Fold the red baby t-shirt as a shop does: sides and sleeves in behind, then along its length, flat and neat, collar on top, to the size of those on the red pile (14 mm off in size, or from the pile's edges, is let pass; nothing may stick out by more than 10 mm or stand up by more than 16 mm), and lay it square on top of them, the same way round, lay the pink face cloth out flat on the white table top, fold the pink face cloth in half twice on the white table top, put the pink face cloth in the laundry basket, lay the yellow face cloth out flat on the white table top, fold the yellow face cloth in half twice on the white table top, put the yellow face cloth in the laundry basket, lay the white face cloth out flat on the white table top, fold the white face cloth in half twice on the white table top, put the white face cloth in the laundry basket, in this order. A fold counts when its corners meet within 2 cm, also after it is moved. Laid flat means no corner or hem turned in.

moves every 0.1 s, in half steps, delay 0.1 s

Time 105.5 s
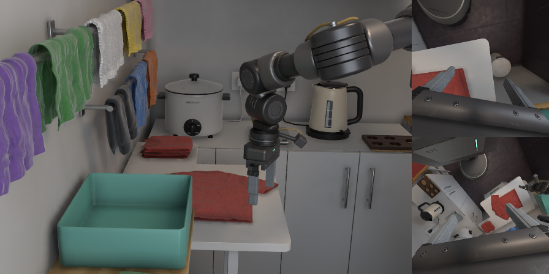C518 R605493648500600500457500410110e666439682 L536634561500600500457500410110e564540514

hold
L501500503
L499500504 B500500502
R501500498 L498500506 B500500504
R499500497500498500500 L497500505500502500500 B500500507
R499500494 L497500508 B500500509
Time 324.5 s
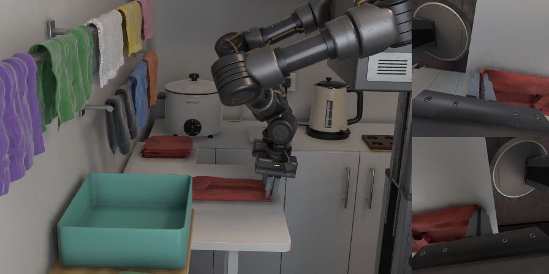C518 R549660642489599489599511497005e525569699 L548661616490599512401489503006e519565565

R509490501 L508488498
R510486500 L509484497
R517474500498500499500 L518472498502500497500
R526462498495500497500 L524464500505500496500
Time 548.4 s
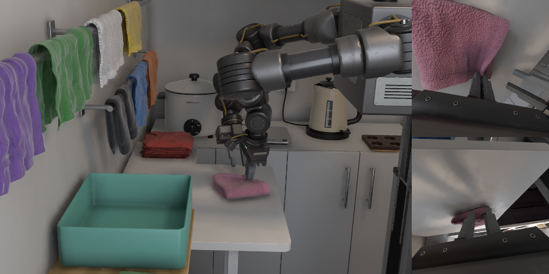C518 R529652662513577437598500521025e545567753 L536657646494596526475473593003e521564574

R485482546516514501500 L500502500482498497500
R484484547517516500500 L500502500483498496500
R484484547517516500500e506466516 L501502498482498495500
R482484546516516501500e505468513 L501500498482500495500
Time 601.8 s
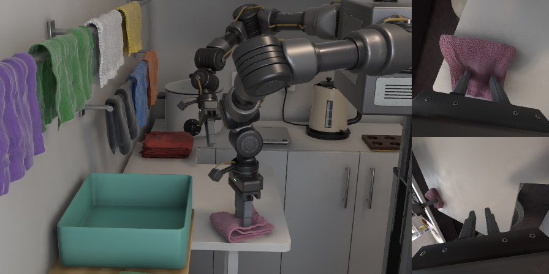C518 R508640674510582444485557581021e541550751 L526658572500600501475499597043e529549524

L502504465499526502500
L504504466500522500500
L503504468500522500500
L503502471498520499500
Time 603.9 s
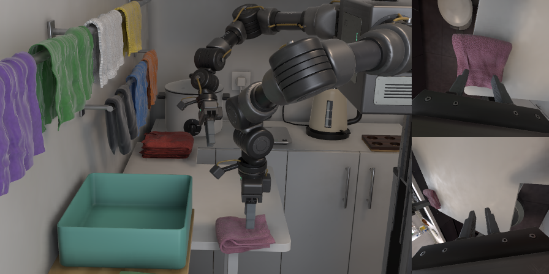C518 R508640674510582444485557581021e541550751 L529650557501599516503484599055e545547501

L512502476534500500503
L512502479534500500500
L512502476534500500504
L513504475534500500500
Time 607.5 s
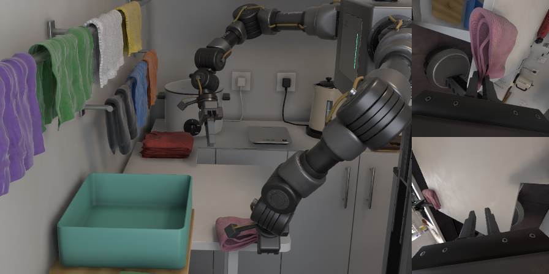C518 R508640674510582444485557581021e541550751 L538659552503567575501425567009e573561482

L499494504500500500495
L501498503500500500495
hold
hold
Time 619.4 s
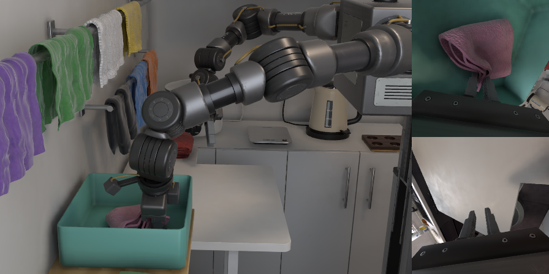C518 R508640674510582444485557581021e541550751 L477633519499587550505450587020e536548511

L499496494500500500500
L500494493
L500488490
L501480484497500501500
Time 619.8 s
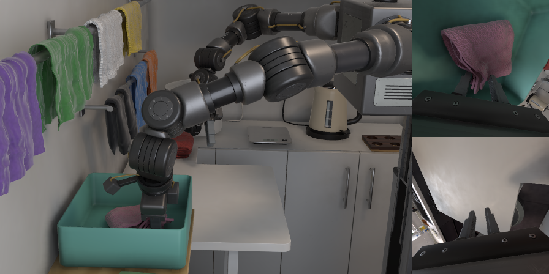C518 R508640674510582444485557581021e541550751 L476632518499587550504450587040e536548512

L501472481
L501468481496500502500
L498468482
L499468480496500502500
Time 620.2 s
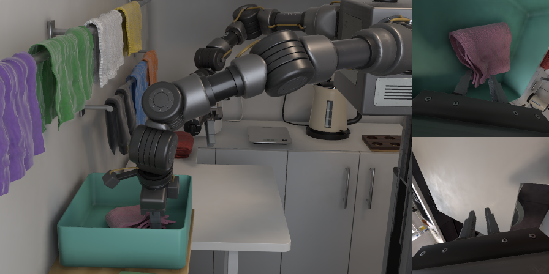C518 R508640674510582444485557581021e541550751 L477627515499587548505452587040e537545511

L502466487496498502500
L508460496492498504500
L509454504491500506500
L513450506489500505500e529460469
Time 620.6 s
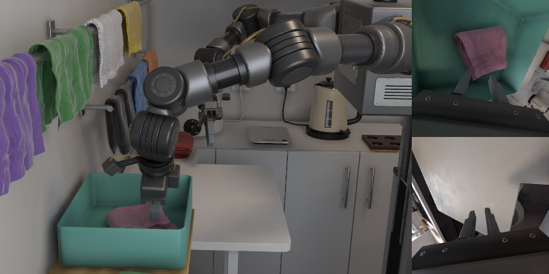C518 R508640674510582444485557581021e541550751 L477621513496589546505455589040e539539508

L513450506489500505500e528466473
L511452505489500505500e529470472
L509462504492500504500
L506478502
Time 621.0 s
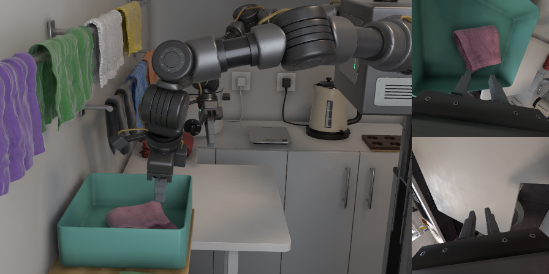C518 R508640674510582444485557581021e541550751 L479611514493592539506461592040e545532502

hold
hold
hold
hold
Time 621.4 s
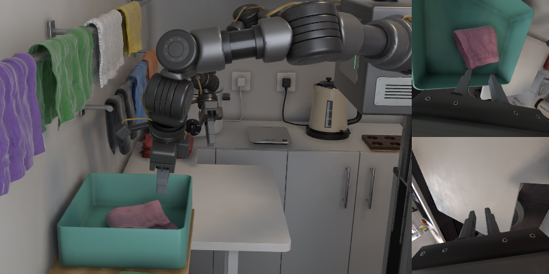C518 R508640674510582444485557581021e541550751 L480608514492592538507463593040e547530500

Re502516504
Re510534510
Re512548511
Re513548509
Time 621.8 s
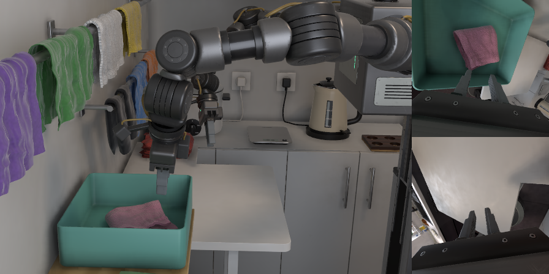C518 R508640674510582444485557581021e541553752 L480609514492592538507463593040e547530500

Re511546505
Re512548504
Re512548501
Re511548498
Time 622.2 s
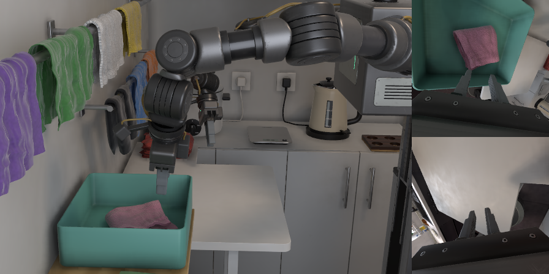C518 R508640674510582444485557581021e544562753 L480609514492592538507463593040e547530500

hold
hold
hold
hold
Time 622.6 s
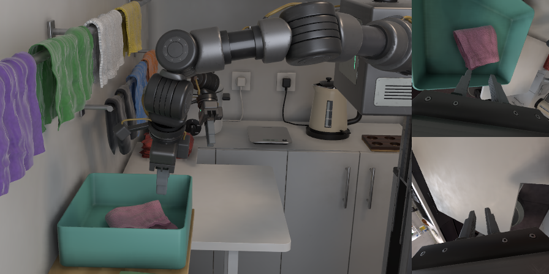C518 R508640674510582444485557581021e546568753 L480609514492592538507463593040e547530500

R495478497495498511503 L504484515502506508497
R491454496491494520504 L508468530503514517500
R488438496486492527500 L513454538503520524500
R488436496485492529500 L514450539505520525496
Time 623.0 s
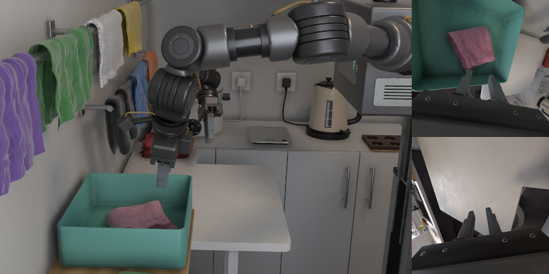C518 R506635673504580441479559578025e547567756 L480605517488591539515463592037e550529497

R486440495485492529500 L513452538506520523500
R483440496486492527504 L510456538506520523497
R483440493486494527500 L510456538506520523500
R483438493486494527500 L510458538506518523500
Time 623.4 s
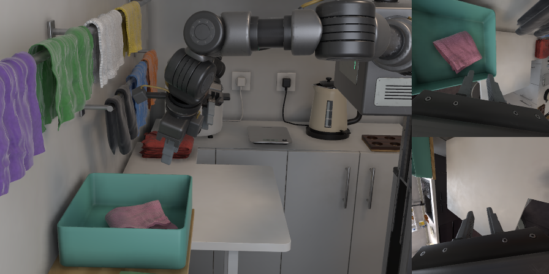C518 R504623673493574433463560571029e552564762 L483596525479587544533464587030e559528490

R483440493488494528500 L508454542507516525500
R479438492489496529500 L504456547507514525500
R474440492489498529500 L500458549509512526500
R472440491491498528500 L497460549509510526500
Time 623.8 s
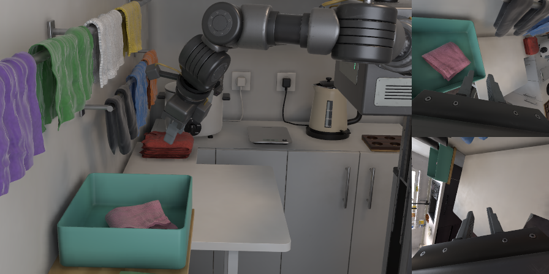C518 R500611671482566427450557565029e556563766 L484587533470581550548468582030e566528486

R474442492491498528500 L497460547509510526500
R474438492489498529500 L499458548509512526500
R476440493489498529500 L501458547509512526500
R474438492489498529500 L500458549509512526500e517506490
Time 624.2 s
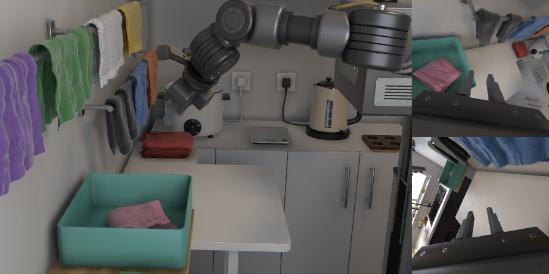C518 R495599669471557423438550561029e558561768 L483580543460572557559472576030e571530483

R472440491491500528500 L491460548511508527500e512504494
R468440490492502529500 L485462546512506528500
R467444492493504527500 L484466545513504526500
R467442492492504529500 L484466545513504526500
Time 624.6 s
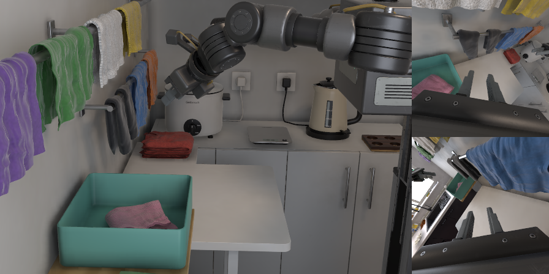C518 R489587668461546420430541558029e559561769 L482572552452560564567479571030e573531481

R469442493492504529500 L482466546513504526500
R470442491492504529500 L481462545512504528500
R470442491493504527500 L482464546512504528500
R468444490493504527500 L484464545513502526500
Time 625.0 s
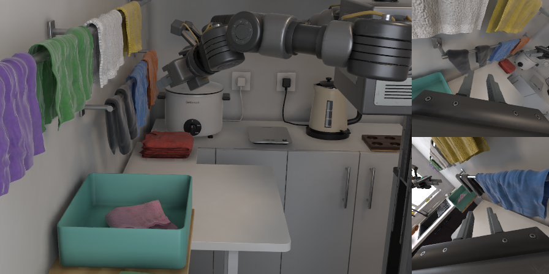C518 R483576666451534419424530558029e558561768 L478565561444545569572486568030e573534481

R467446492493504527500 L480470542515500525500
R467452492495506528500 L476474542515500525500
R467454492495510528500 L473476542516498526500
R468456490496510527500 L473476542516498526500
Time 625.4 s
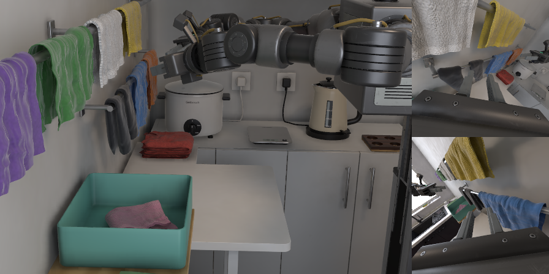C518 R476566664444521420422518560029e557562767 L474559569438529573574492566030e570537482

R468454490495508525500 L475476539517498524500e473514515
R468454490495508525500 L475476539516498523500e467514519
R468454490493510527500 L475476539516498523500
R471456489495508525500 L477478537516498523500
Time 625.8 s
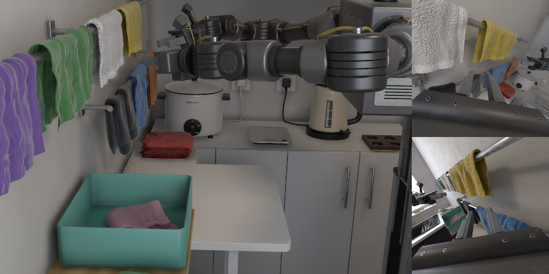C518 R470557662436508423423506564029e554564764 L469555577434510574574497567030e564540485

R480472494497506518500 L484486523511498515500
R492488497
hold
hold
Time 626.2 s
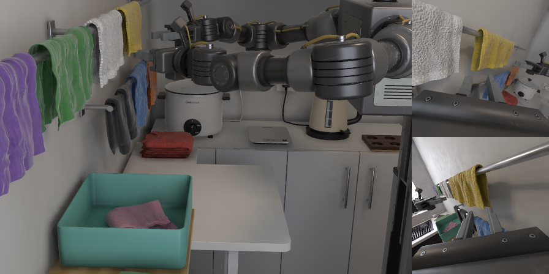C518 R466553661433500425425500567029e552566761 L466552581433500574574499567030e560544488

hold
hold
L499502502
R498500499 L498500503
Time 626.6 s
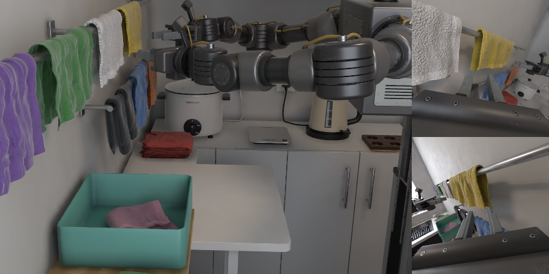C518 R467552661433500425425500567029e552566761 L466552581433500574574499567030e560544488

hold
R500500500 L500498500499500502500
L500500500
hold
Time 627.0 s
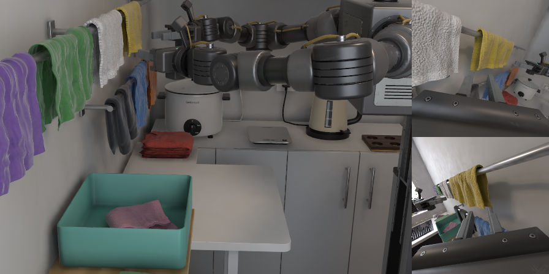C518 R467552661433500425425500567029e552566761 L466552581433500574574500567030e559544488

hold
R493502493 L492500509
R486504485 L485502519
R478506480 L478502524
R478508480 L476504525
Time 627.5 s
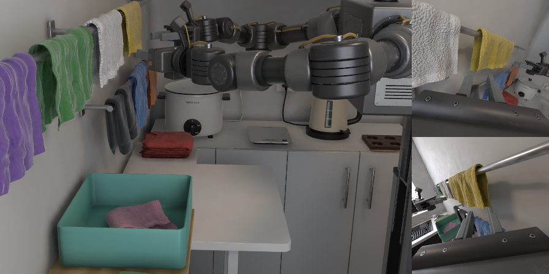C518 R465553660433500425425500567029e551567759 L465552583433500574574500567030e558544489

R478508480 L477502526
R480506479 L478502524
R481502482498500499500 L482500522
R482500480 L482500522
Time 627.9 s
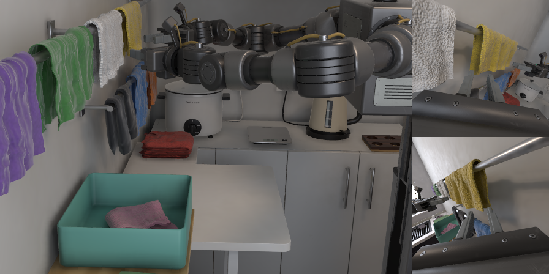C518 R461554656433500425425500567029e547568755 L460553588433500574574500567030e553544493

R480500479 L481500521
R482500477 L481500521
R482500477 L481500521
R483500479 L482498522
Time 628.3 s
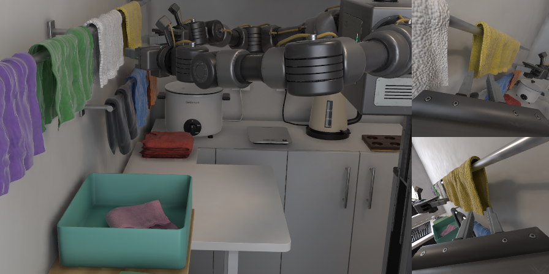C518 R457554652434500425425501566029e544568751 L456553592433500574574500567030e548544497

R482500480 L482498522
R482498480 L484498520
R487498486 L488500514
hold
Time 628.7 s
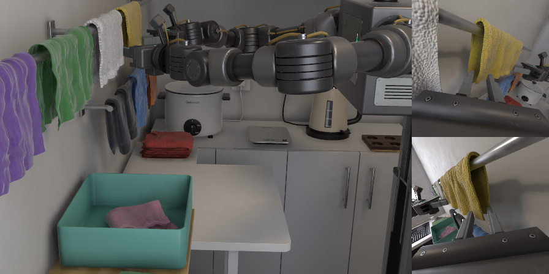C518 R453554648434500425425501566029e540568746 L453553596433500574574500567030e544545501

hold
hold
hold
hold
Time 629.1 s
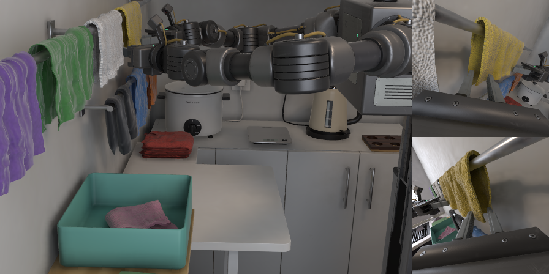C518 R453554647433500425425501567029e540568745 L452553597433500574574500567030e544545502

hold
hold
L503498499
L503498499
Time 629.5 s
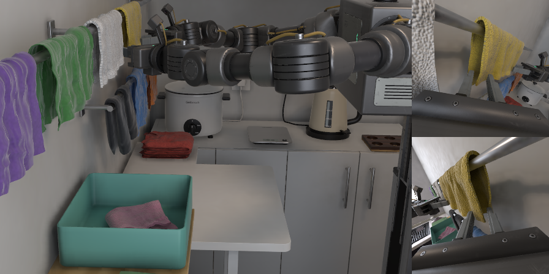C518 R453554647433500425425501567029e540568745 L452553597433500574574500567030e544545502

hold
hold
hold
hold
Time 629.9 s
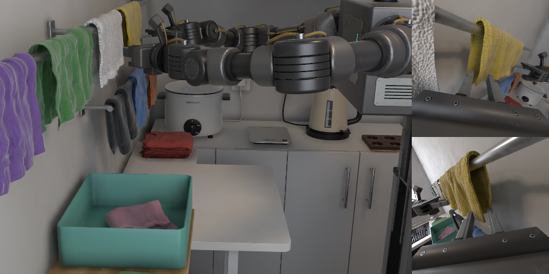C518 R453554647433500425425501567029e540568745 L452553596433500574574500567030e544545502

hold
R500500500500500500490 L500500500501500498492
R500500500500500500490
R500500500500500500490
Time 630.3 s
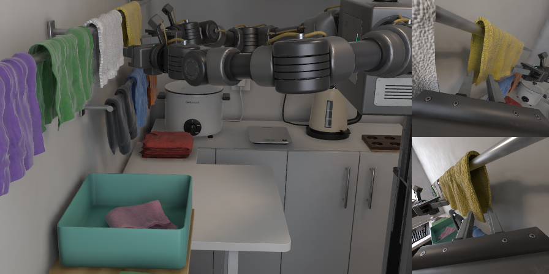C518 R453554647433500425425501567029e540568745 L452553596433500574574499567027e544545502

hold
hold
hold
R503498499500500500493 L502500501499500502492
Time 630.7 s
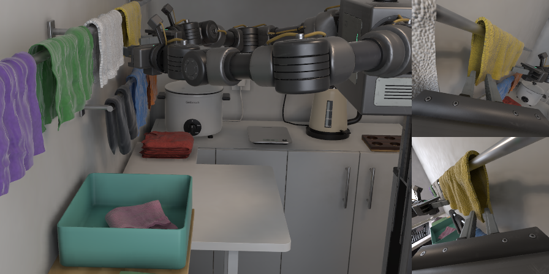C518 R453555647433500425425501567019e540568745 L452553596433500574574499567022e544545502

hold
R500500500
hold
R500500500500500500494 L500498500500500500493
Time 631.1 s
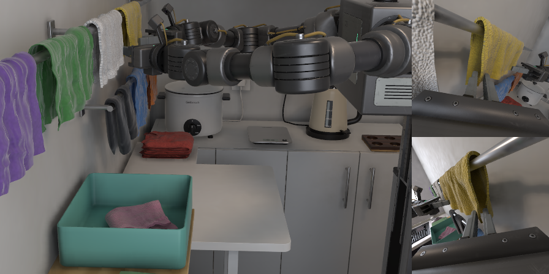C518 R453554647433500425425501567012e540568745 L452553597433500574574500567014e544545502

R500500500500500500494 L500498500500500500493
R500500500500500500495 L500498500500500500495
hold
hold
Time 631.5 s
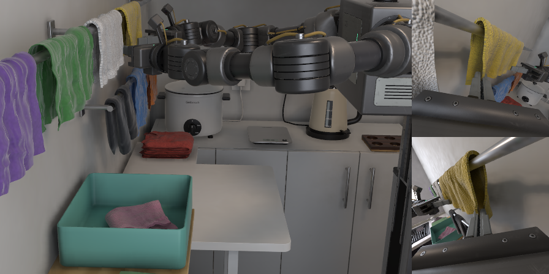C518 R453555647433500425425501567002e540568745 L452553597433500574574500567003e544545502

hold
hold
hold
R502498501
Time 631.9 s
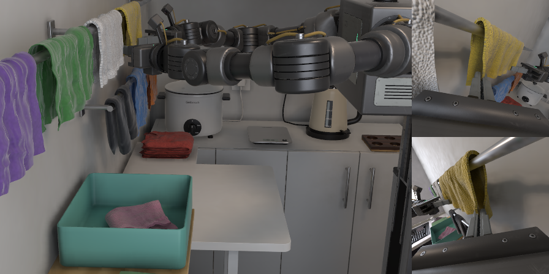C518 R453555647433500425425501567002e540568745 L452553597433500574574500567003e544545502

hold
hold
hold
hold
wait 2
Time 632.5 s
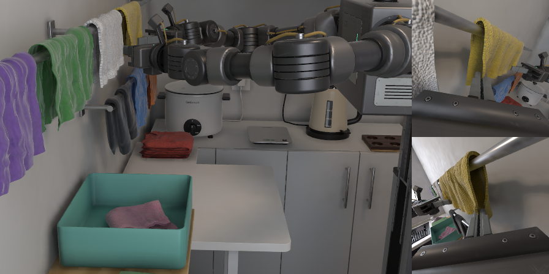C518 R453554647433500425425501567002e540568745 L452553597433500574574500567003e544545502

hold
hold
hold
R526502498501500488500 L523506499500502486500
R548504497501498474500e509472526 L546512498499502473500e522470476
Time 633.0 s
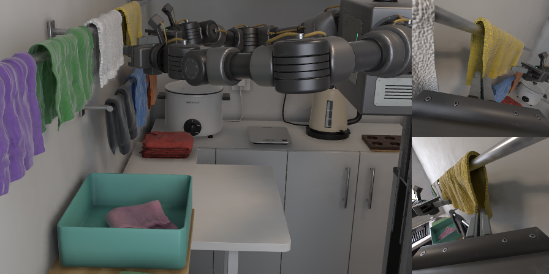C518 R453554647433500425425501567002e540568745 L452553597433500574574500567003e544545502

R566502497500498466500e509462528 L561512496500500466500
R569504499500500466500 L566512497498500464500
R570508497499500470500 L567512495497500469500
R569512495501500474500 L567514491498502474500
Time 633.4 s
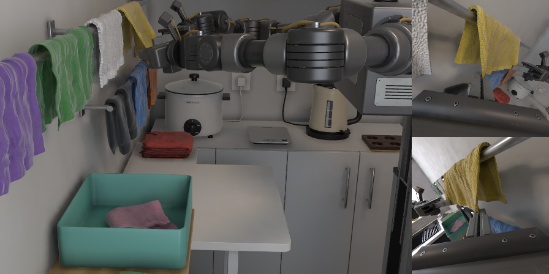C518 R465555647435514425427517567002e542562750 L464555596434515574572484567003e549539497

R570516490500498476500 L570516487499502477500
R571514489500500478500 L572516487500500478500
R573514490499500480500 L574514488500500478500
R575514491499500480500 L574514488499500480500e537484475
